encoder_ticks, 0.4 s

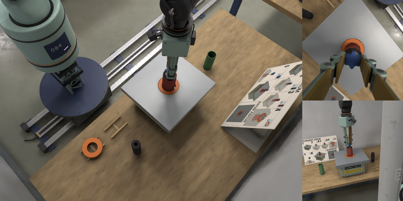R joints -15 30 111 0 38 155, 700 185 301, 0 0 -100, -65 76 0, 39. Torso joints 155. Camera 995 -232 1113, -29 30 -91, 72 69 0
1873,2394,3313,2050,2484,3808,39,155

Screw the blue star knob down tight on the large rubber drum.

1874,2394,3314,2050,2483,3879,30,155
